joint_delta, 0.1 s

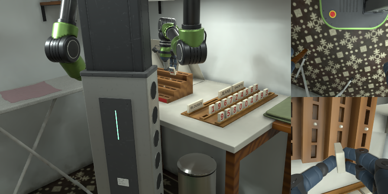R joints -31 -4 113 9 -112 48, 433 -42 1026, 51 -7 -85, 82 -23 52, 5, tips 0 -11 144, 12 12 146, -12 12 147. L joints -4 -34 89 -1 -93 -1, 91 221 773, 3 0 -100, -100 9 -3, 126, tips 0 75 145, 12 -74 147, -12 -74 147. Torso joints 816. Base. Camera -1035 -438 1398, 88 33 -33, 33 -94 -7

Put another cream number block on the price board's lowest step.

R406564422546534697495t500526485i500476488m500475487
